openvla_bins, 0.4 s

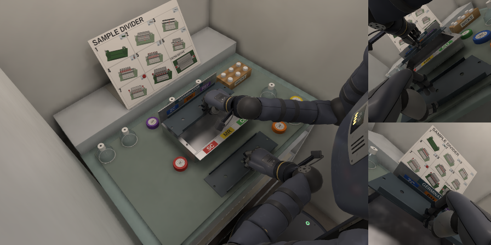R 90 -46 928, -14 34 93, -65 -74 17, 0, tips 15 41 124, 23 52 126, 7 52 126, -10 43 56, -21 38 54. L 243 146 847, -13 41 90, 64 73 -24, 19, tips 15 -30 124, 23 -64 126, 6 -65 125, -10 -40 66, -22 -39 59. Base. Camera 836, -6 -60 -80

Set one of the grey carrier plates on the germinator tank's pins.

128 128 133 128 128 129 0 128 128 128 128 128 128 128 128 128 128 128 128 128 128 128 128 128 128 128 128 128 54 128 128 128 128 128 128 128 128 128 128 128 128 128 128 128 128 128 128
